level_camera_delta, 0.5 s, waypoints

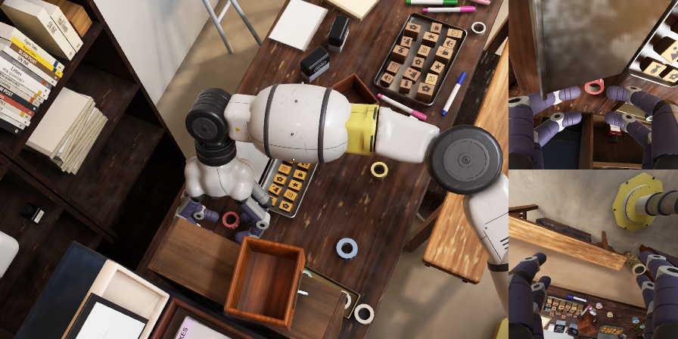R 716 1078 582, -17 98 2, -9 0 -100, 202, tips 29 -117 235, 29 116 235, -29 116 235, -29 -116 235. L -217 1253 372, -5 90 -43, 99 0 -10, 49, tips 29 37 212, 29 -37 212, -29 -37 212, -29 37 212. Camera 1279, -11 92 39, 99 12 0

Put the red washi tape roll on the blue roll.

R500500500i500500500m500500500r500500500 L500518499500500500501t500500500i500500500m500500500r500500500
